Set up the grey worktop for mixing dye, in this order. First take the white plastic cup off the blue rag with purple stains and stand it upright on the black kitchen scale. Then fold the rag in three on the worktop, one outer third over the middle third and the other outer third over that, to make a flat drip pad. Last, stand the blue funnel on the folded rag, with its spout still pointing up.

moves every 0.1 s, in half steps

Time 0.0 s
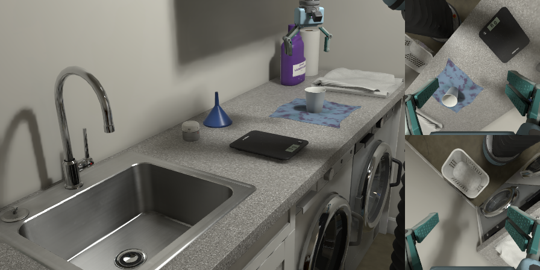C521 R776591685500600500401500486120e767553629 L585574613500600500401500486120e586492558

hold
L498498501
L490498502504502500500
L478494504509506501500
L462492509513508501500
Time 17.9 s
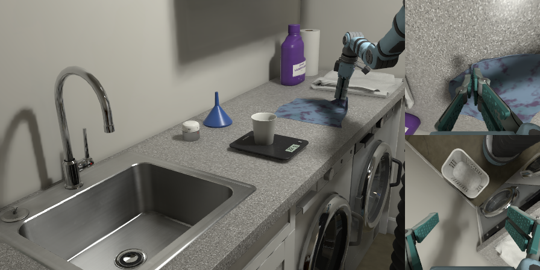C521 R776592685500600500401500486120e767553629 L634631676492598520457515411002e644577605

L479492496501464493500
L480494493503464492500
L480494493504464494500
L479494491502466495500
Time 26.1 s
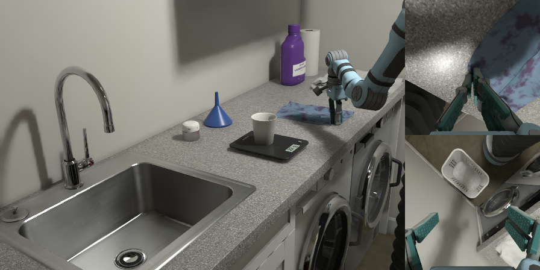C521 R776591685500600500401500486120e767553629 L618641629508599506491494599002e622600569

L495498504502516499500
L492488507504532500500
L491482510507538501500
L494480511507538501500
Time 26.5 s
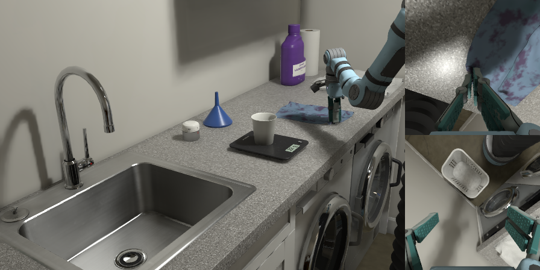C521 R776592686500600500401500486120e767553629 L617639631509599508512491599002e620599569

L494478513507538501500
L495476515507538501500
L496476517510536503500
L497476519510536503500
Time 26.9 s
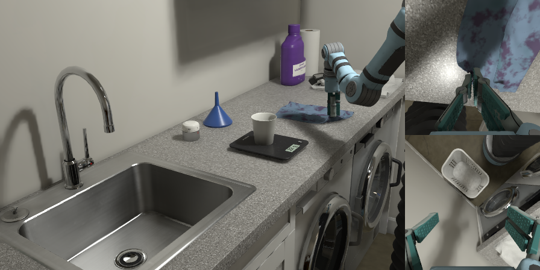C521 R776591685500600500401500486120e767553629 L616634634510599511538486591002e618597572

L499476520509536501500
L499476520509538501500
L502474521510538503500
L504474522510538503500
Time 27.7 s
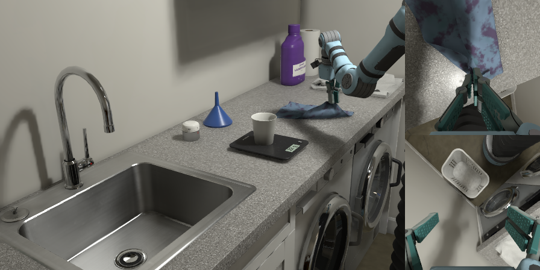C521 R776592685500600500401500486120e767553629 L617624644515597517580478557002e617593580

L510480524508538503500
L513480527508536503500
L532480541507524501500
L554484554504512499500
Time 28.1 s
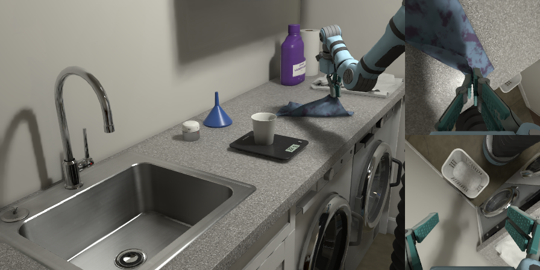C521 R776591685500600500401500486120e767553629 L622620651517597518590477538002e620590586

L571510549
L577542532502502499500
L573572510504500499500
L551582488
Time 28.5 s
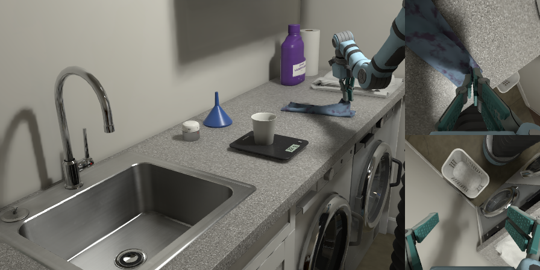C521 R776592686500600500401500486120e767553629 L637630657518597517590476536002e634590591

L510568472
L474540467
L471520475
L486508491
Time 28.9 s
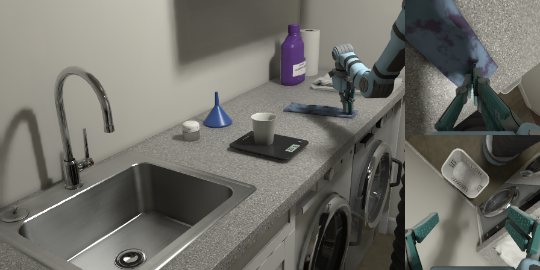C521 R776591685500600500401500486120e767553629 L634637652519596519590475536002e633596583

hold
hold
L502500499
hold
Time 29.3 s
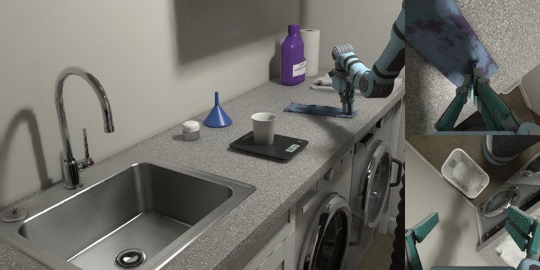C521 R776592686500600500401500486120e767553629 L634637652519597518590476536002e633595584

hold
L497498499500500500512
L500496500500500500526
L500494500
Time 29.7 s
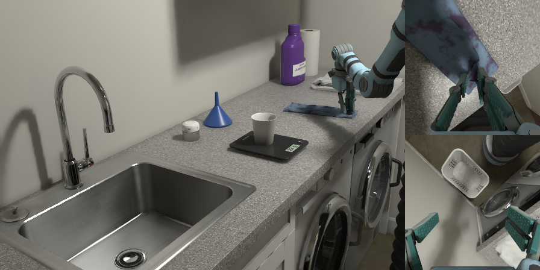C521 R776591685500600500401500486120e767553629 L634637652519596519590476536027e633595584

L500490500500500500515
L500476500501500502500
L495460498501496502507
L474446495498480501500
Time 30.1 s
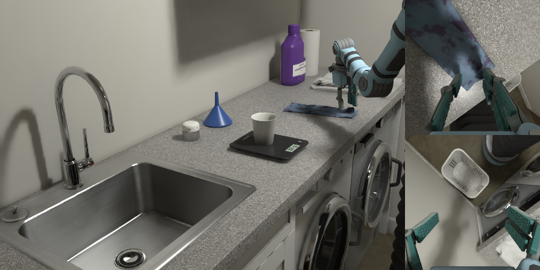C521 R776592685500600500401500486120e767553629 L633631652517597519589476538042e633595584

L452440493497458497500
L426448488493434492500
L407460483489416489504
L396464483488406487500
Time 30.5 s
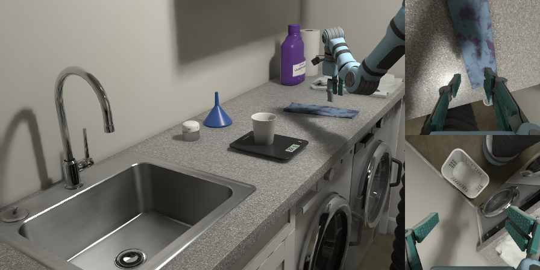C521 R776592685500600500401500486120e767553629 L617621649512597522558475577045e621592583

L395464486491404488500
L396464488491404488500
L397466491492404490504
L396466494493404492500
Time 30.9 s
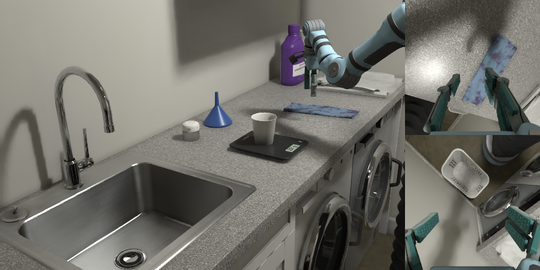C521 R776591685500600500401500486120e767553629 L596613647505597522494478597049e606585581

L397466496494404491500
L396466499499404492500
L396466499501408493503
L395466497506410493500
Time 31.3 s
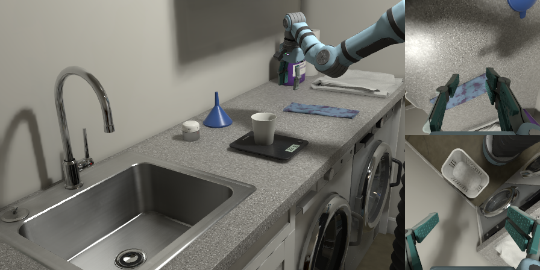C521 R776592685500600500401500486120e767553629 L574606646498598522433482572052e596575582

L396466494511412496500
L394464493516410498500
L394464493524410501504
L395464490535410506500
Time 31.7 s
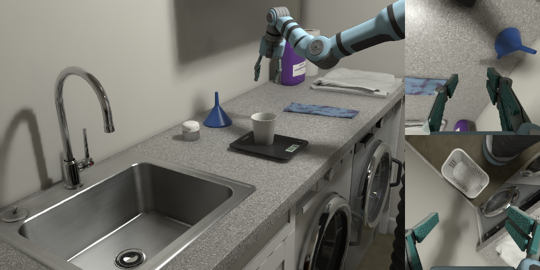C521 R776592685500600500401500486120e767553629 L552599644484594529403479515056e589568579

L396464488544412508500
L398468487556418510500
L404472487563424512503
L412474486566434510500
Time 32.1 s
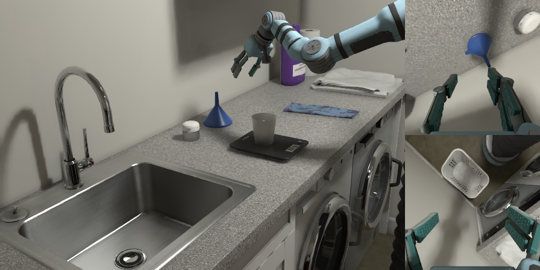C521 R776591685500600500401500486120e767553629 L532593641457577546415481451060e582567565

L422476488566444508500
L442480491553462504500
L463484493538476504500
L481490497521488504500
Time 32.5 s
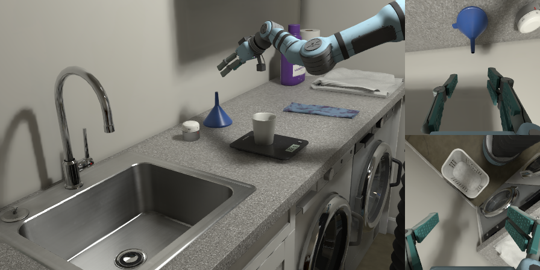C521 R776591685500600500401500486120e767553629 L521589639441558556431500428060e578565553

hold
hold
hold
hold
R500508500e500510500 L500510500e500508500
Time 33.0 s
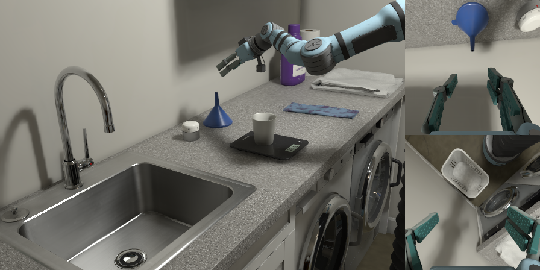C521 R776592685500600500401500486120e767553629 L520589639441557557431500428060e578565552

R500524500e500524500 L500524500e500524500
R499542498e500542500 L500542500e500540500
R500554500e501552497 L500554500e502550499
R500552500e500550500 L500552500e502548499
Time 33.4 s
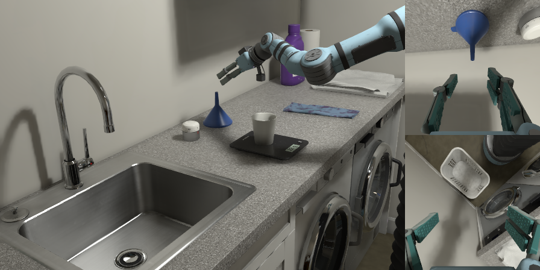C521 R776601685500600500401500486120e767560629 L520598639441557557431500428059e579572552

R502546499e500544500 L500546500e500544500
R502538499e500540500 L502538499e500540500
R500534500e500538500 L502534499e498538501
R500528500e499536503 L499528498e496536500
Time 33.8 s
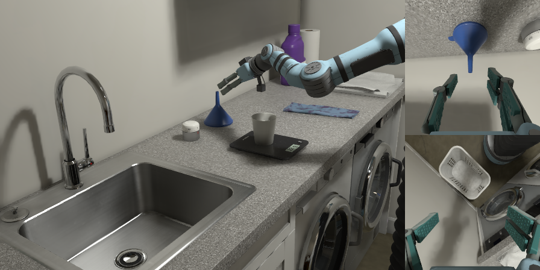C521 R776609685500600500401500486120e767569629 L521607639441557557431500428060e579581552

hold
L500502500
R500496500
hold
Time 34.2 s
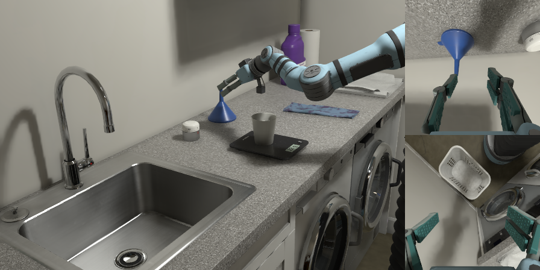C521 R776610685500600500401500486120e767572629 L520607639441557557431500428059e578583552

hold
L504506516503500503500
L508514536507498508504
L511522560514496514500
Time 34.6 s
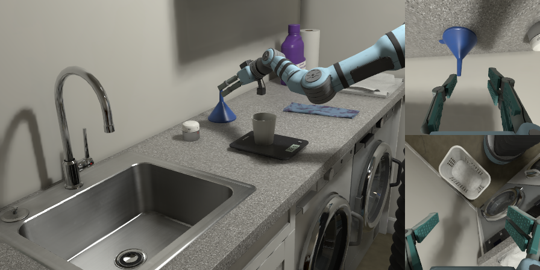C521 R776610685500600500401500486120e767572629 L521609644438553558431500427064e580586555

L511528575517494517484
L498532576514496514500
L481532566508498510478
L470528549
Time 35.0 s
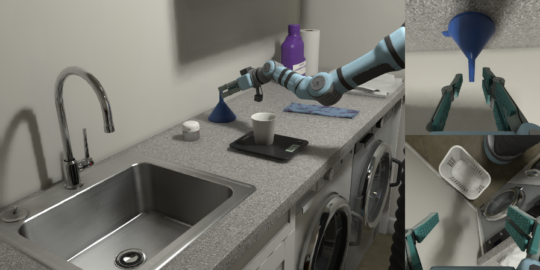C521 R776610686500600500401500486120e767572629 L519616658433543561433500426039e590594571

L467524537503500503497
L470520527
L476516520
L488510513
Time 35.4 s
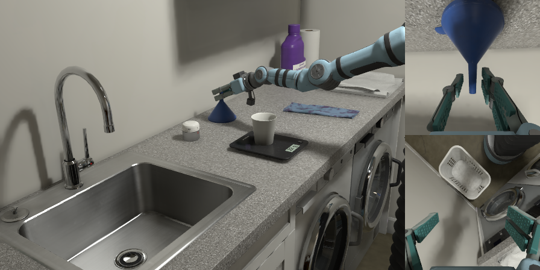C521 R776610685500600500401500486120e767572629 L513619664433542561433501426036e593586584

hold
hold
L499498498500500500484
hold
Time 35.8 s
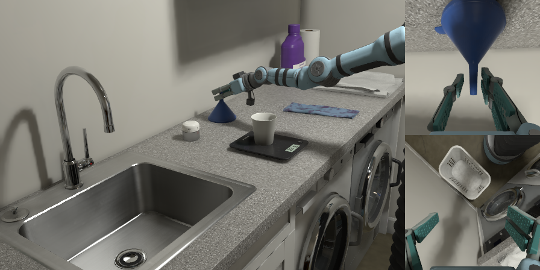C521 R776610685500600500401500486120e767572629 L513619664433542561433501426029e593584586

hold
hold
L500500500498500501489
hold
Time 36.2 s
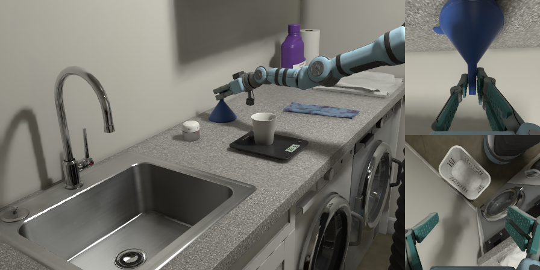C521 R776610685500600500401500486120e767572629 L513619664433542561433500426016e593584587

hold
hold
L500502500501500497494
hold
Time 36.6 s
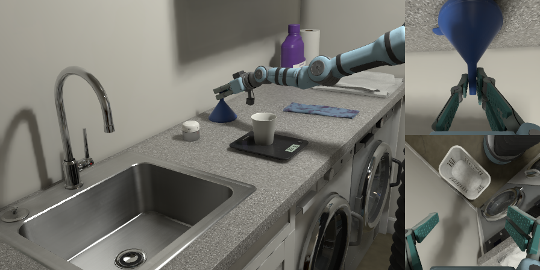C521 R776610685500600500401500486120e767572629 L513619664433542561433500426015e593584587

hold
hold
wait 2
L502486499
L504468500
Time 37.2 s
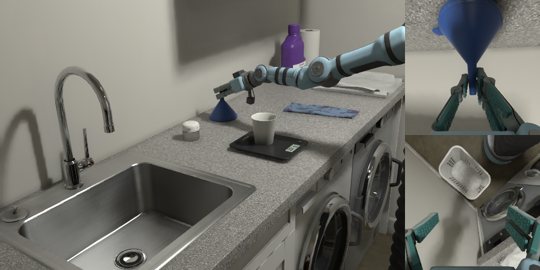C521 R776610685500600500401500486120e767572629 L513617664433543561433500426015e593584586

L520446501500502500500
L543440500501506502500
L576454502501514502500
L601476505503522501500
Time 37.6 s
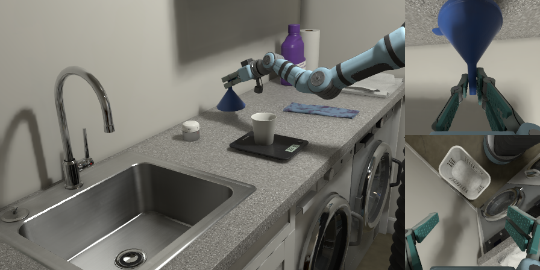C521 R776610685500600500401500486120e767572629 L524607664436542564429500430015e591591578

L613496507502524499500
L613502507499524498500
L611504507499522498500
L611504507499522498500
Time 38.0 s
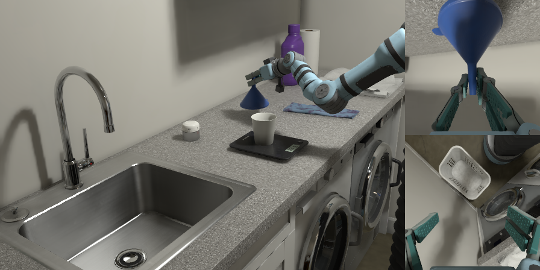C521 R776610685500600500401500486120e767572629 L548608665447542573419500441015e593599568

L611504507500524500500
L613502507500524500500
L614502506502524499500
L613502507501522497500
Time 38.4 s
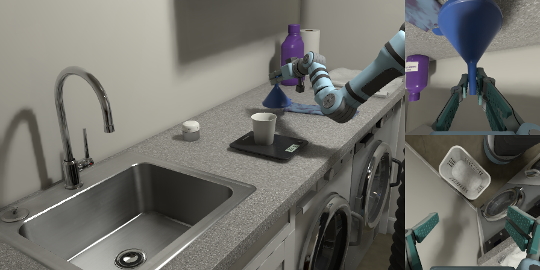C521 R776610685500600500401500486120e767572629 L570608667458542581411500454015e599606565

L614504506499522498500
L614502506499522498500
L613502507500524500500
L611502507502524499500
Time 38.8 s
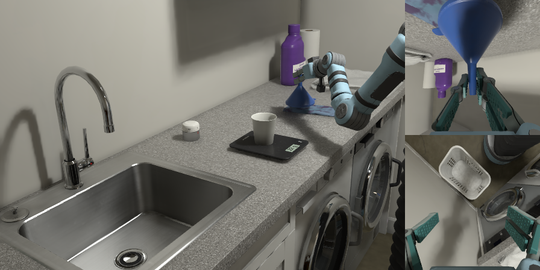C521 R776610685500600500401500486120e767572629 L593609668470542586405500467015e610614566

L601502505502520499500
L592502504499518498500
L568502503499514498500
L546500503500512500500
